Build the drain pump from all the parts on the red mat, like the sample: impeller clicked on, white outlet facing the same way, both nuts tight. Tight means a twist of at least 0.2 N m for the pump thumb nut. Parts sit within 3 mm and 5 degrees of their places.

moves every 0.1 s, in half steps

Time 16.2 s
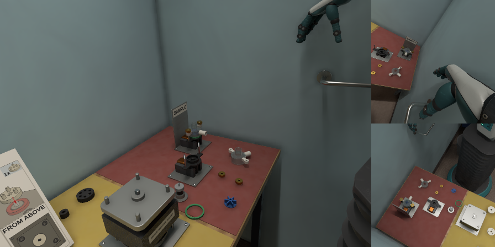C523 R607515443500600500439500579096t515488623i521606624m504606625r487607622l472604602e683440376

R497496497
B499503503
B498512512
B496525524
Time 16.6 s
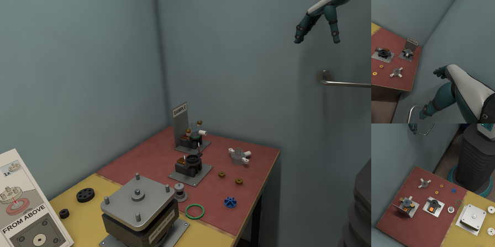C523 R604515441499600499437500578096t515488623i521606624m504606625r487607622l472604602e681440375

B493537535
R486494492 B490546544
B489552550
B488556554
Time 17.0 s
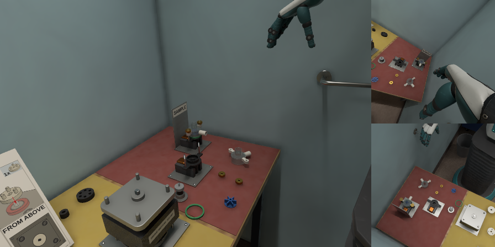C523 R578515425500600500429500570096t515488623i521606624m504606625r487607622l472604602e661439368

B488556554
B489553552
B490547546
B492538537
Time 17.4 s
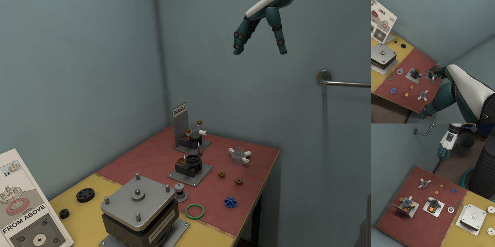C523 R545515399500600500419500558096t515488623i521606624m504606625r487607622l472604602e640441359

B495527526
B498514514
hold
hold
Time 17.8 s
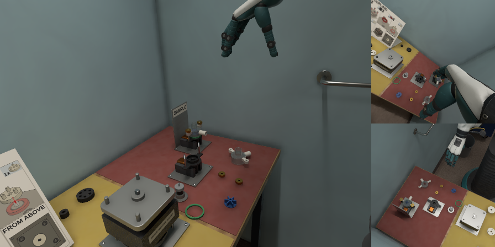C523 R539515392500600500417500555096t515488623i521606624m504606625r487607622l472604602e633441355

hold
hold
hold
hold
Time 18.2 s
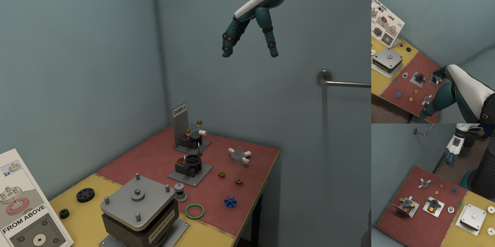C523 R539515393500600500417500555096t515488623i521606624m504606625r487607622l472604602e633440354

hold
hold
hold
Rm500498500
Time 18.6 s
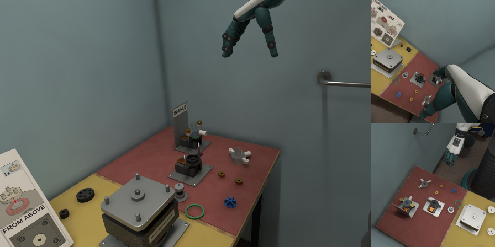C523 R539515393500600500417500555096t515488623i521606624m504606625r487607622l472604602e633440355

Ri498500500m500481499r500489501l500498501
Ri496500500m500456485r500458494l502476507
Ri495500500m502444462r502436467l506446496
Rm502457456r503448447l507438468
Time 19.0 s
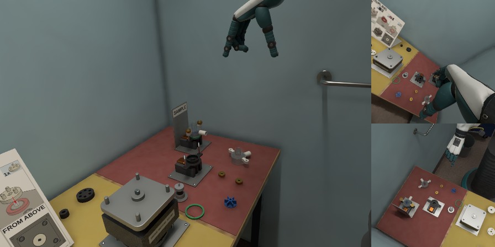C523 R539515393500600500417500555077t515488623i517605624m505554601r488552604l476565606e633440354

Ri498500500m502481468r502475453l504461454
Rm501495486r501496475l501488464
Rm500499493r500500493l501500483
Rm500500495r500500498l501500495
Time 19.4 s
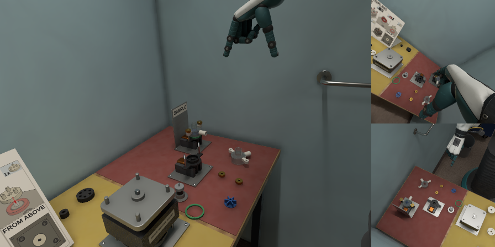C523 R539515393500600500417500555072t515488623i516605624m506543577r490540568l478539562e633440355

Rr500500498
Rl500500498
R499498499500498500500
R499498501500496500500
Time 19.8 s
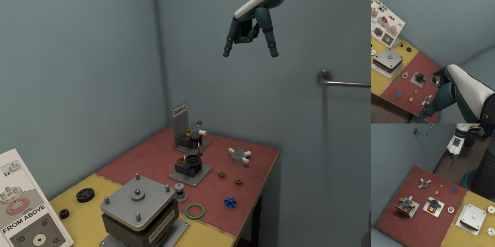C523 R539515393500600500416500555072t515488623i516605624m506544574r490540566l479539560e633440355

R500498506501494501500
R500500508501494501500r500501500
R500502508501492501500
R500502511503492500500
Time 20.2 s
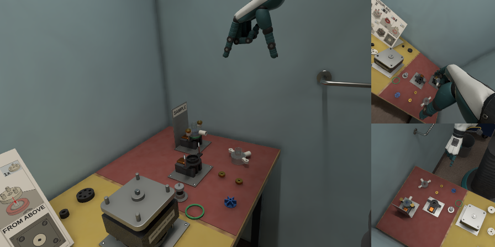C523 R540516395499600500414499550072t515488623i516605624m506544574r490540566l478539560e636444359

R499502513504490501500
R500504514503490503500
R501506518503488503500
R503508520503488503500
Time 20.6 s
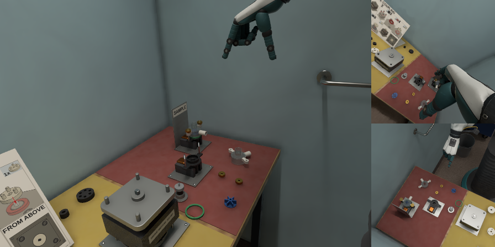C523 R540518399497600502410496544072t515488623i516605624m506544574r490540566l478539560e640451365

R502512521504486504500
R502514521504486504500
R502516524506486503500
R500520525506486503500
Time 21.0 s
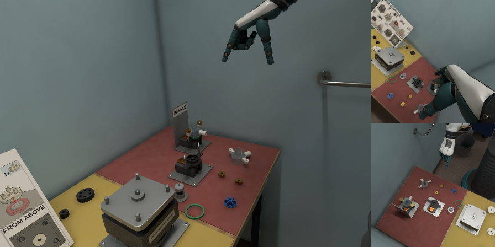C523 R541521404494600505406493535072t515488623i516605624m506544574r490540566l478539560e644463374

R500524525506486503500
R499528524504486504500
R499530527506486506500
R497536525506486506500
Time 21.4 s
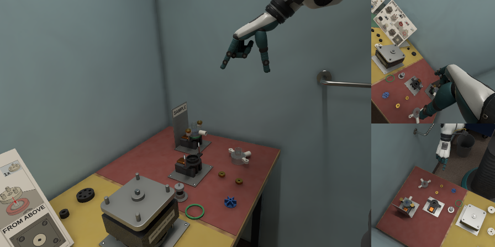C523 R541527409491599507404489526072t515488623i516605624m506544574r490540566l478539560e648479381

R496540524507486504500
R494544523507486504500
R493546518507486504500
R492550517507486504500
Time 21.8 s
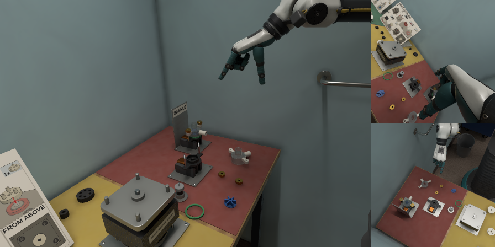C523 R540537414486598510402484515072t515488623i516605624m506544574r490540566l478539560e648501387

R489556514506486503500
R486558511506488503500e482610501
R483562506506488503500
R479564502504486504500
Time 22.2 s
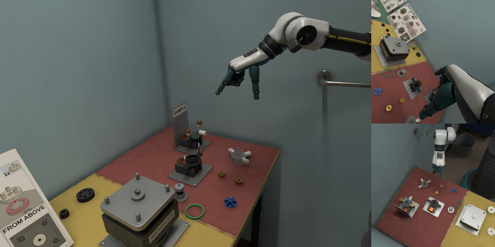C523 R538550417482598512402482505072t515488623i516605624m506544574r490540566l478539560e644524388

R479566499504486501500
R476566493504488501500
R474566486504488501500
R473564482504488501500
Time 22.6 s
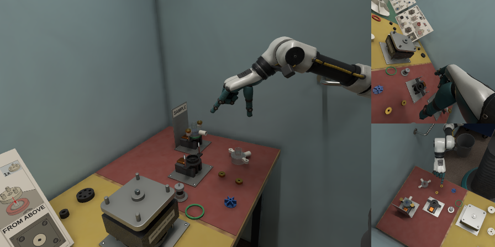C523 R533564416480597513402480496072t515488623i516605624m506544574r490540566l478539560e637545384

R470562479504486501500
R469560475504484501500
R466558472506484503500
R466552469507486501500
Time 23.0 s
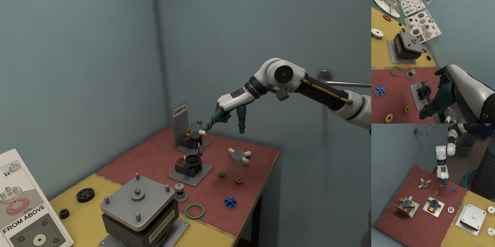C523 R527576411477596514403479485072t515488623i516605624m506544574r490540566l478539560e627561376

R464550465507484501500
R464544465508484503500
R464540465510484501500
R464538465510484501500
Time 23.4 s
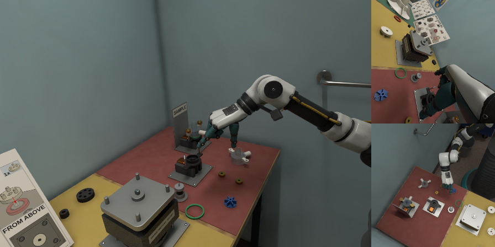C523 R519586404474595517406479473072t515488623i516605624m506544574r490540566l478539560e617573367

R464532462508484503500
R466528463508486503500
R469522466507486501500
R472520466507488501500
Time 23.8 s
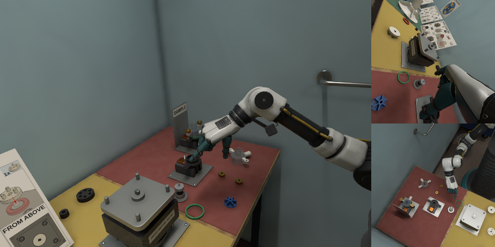C523 R513592398471594519410480462072t515488623i516605624m506544574r490540566l478539560e608579358

R473516468507488501500
R477514469507490501500
R480510475504490501500
R483508477504492501500
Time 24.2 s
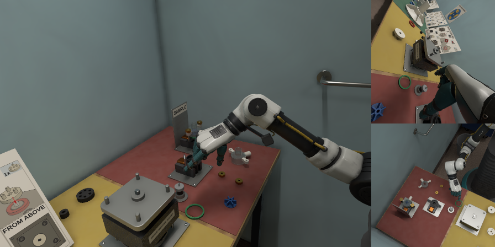C523 R508595392469593520413480455072t515488623i516605624m506544574r490540566l478539560e602583351

R486506480503494500500
R490504484503496500500
R493500490501496501500
R497498494
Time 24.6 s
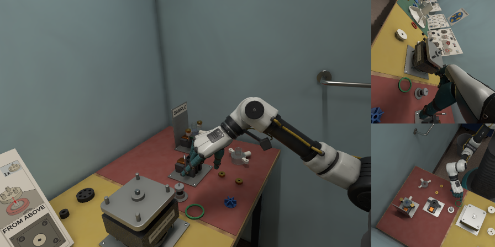C523 R506596390467592521414480452072t515488623i516605624m506544574r490540566l478539560e599584348

hold
hold
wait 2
R500494494
hold
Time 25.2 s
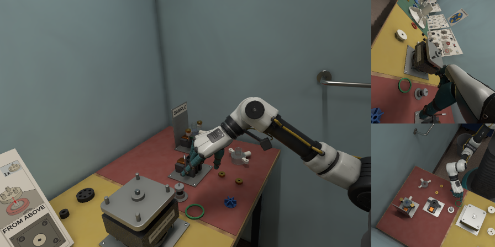C523 R506596390467592521415480452072t515488623i516605624m506544574r490540566l478539560e599584348

hold
R500496497
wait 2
R500500497
R500510497e500514503
R500528497e500530503
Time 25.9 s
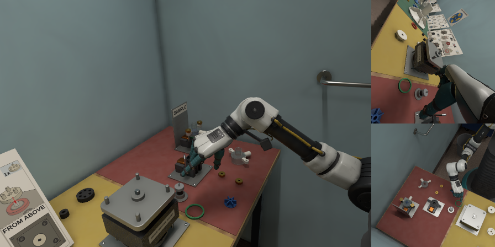C523 R506596390467592521415480452072t515488623i516605624m506544574r490540566l478539560e599584348

R500544497e503546503
R500552497500500500500e504550501
R500550497e503550503
R500544497e503548506
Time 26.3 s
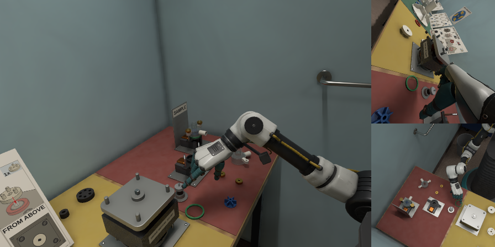C523 R506607389468592520414481452072t515488623i516605624m506544574r490540566l478539560e600594348

R500540497e501548507
R501542499e503548508
R500536500e503546508
R499524499e501544513
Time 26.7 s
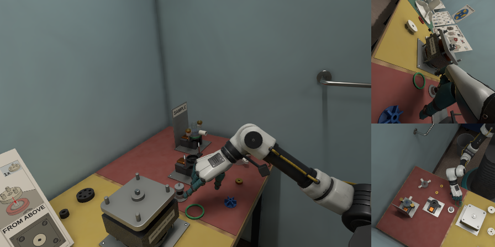C523 R506616389468592521414481452072t515488623i516605624m506544574r490540566l478539560e600604349

R500506497e500526511
R500496497
hold
hold
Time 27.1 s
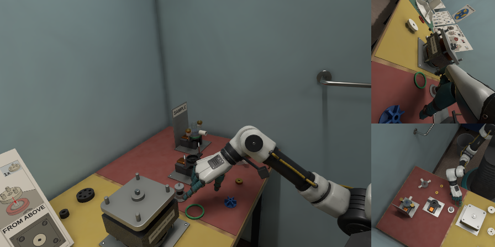C523 R506617390467592521415480452072t515488623i516605624m506544574r490540566l478539560e600607350

hold
hold
R494502494496506496500t500511501i500489501
R490506490491512489500
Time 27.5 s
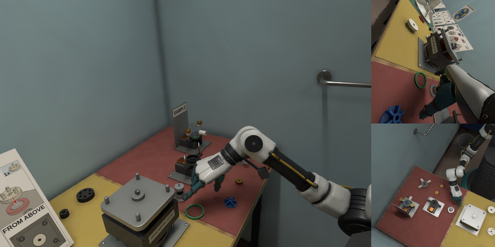C523 R506618389468593520414481453069t515490624i516603625m506544574r490540566l478539560e599608350

R482510485487518484500t500513501i500487501
R477514483484522482500t500508499i499494500
R474514483483524480500i499494496
R477514483482524479500t500505498i500497499
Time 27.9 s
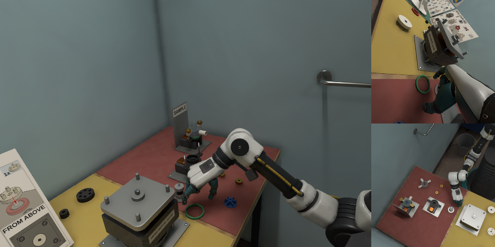C523 R502621386482598514406488468048t515504624i515589625m506544574r490540566l478539560e587608343

R477514483482524479500t500507501i500493500m500500499r500500499l500500499
R477518483483522480500t500500499i500500499m500499500r500500501l501500500
R480526486484520485500t500502500i500498500m500499500r500500501
R487536487489516489500t500506500i500494499m500500498r500500499l500500499
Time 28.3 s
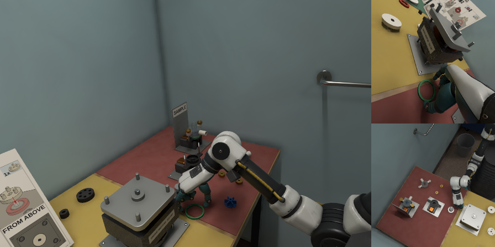C523 R498625383497600503401498484043t515507623i515586623m506543574r490540566l479539559e577607338

R493534493496508493500t500514500i501487499m500500497r500500497l500500497
R499536493t501510501i501493499m500500497l501500497
R500538494t502509501i500499500m500500497r500500497l501501497
R500536494497500503500i500502500m500500497r500500497
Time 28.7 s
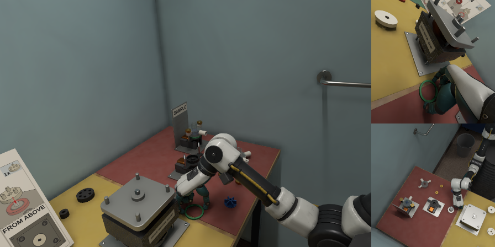C523 R498627383502600502401502488040t513506623i516578623m506543571r490540563l479539557e573605337

Rt502510501m500500497l500500498
R501536496t503511500i500499499m500500497r500500497l500500498
Rt503512500i500498499m500500497l500500498
Rm500500497r500501497l500501498
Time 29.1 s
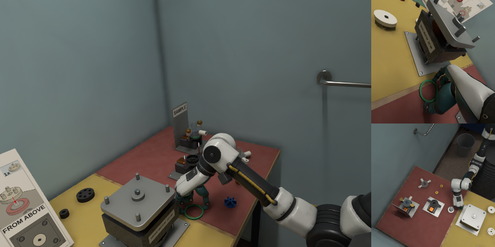C523 R498627383503600502401503488040t513506623i516578622m506543567r490540560l479540554e573605337

Rt502510500i500501500m500500497l500501498
Ri500501500r500501498
Rt502509500m500501498r500501498l500501498
R503528494
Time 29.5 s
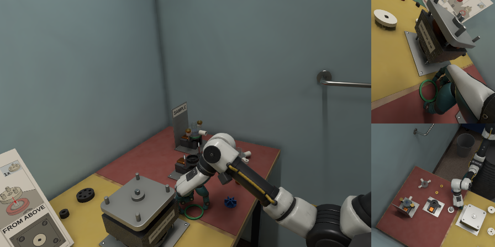C523 R498627383504600502401504488040t513506623i515578622m506544564r490541557l478541551e573605337

R504514493m500501499r499501499l500501499
R506502491r499501499
R507490490t503507500
R507486490r500501499
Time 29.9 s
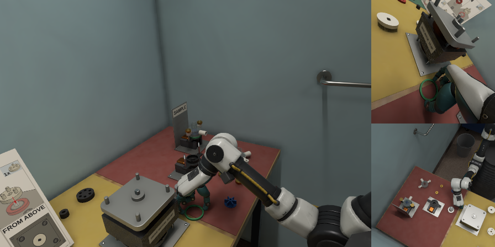C523 R499626382502600500401502488037t514510623i515580622m506545563r490542556l478542551e574606337

R508488491t502503500
R508496494t500502500i501497500r500501500
R503506497t499502500
R501510499
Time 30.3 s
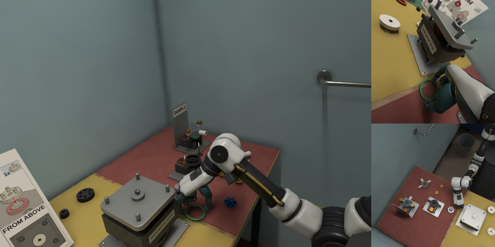C523 R499626381500600500401500488038t514510623i516580622m506545563r490543556l478542551e576607337

R500512497t499503500i500497500
R500510497
hold
R501510499
Ri500497500
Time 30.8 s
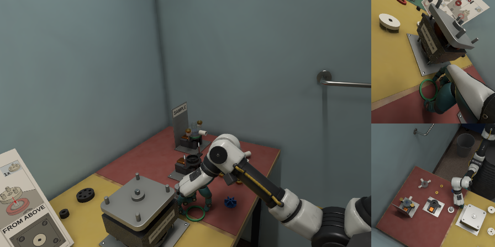C523 R499627381501600501401501488038t514510623i516580622m506545563r490543556l478542551e576607336

Rt499504501
hold
Rt498505500
Ri501496500
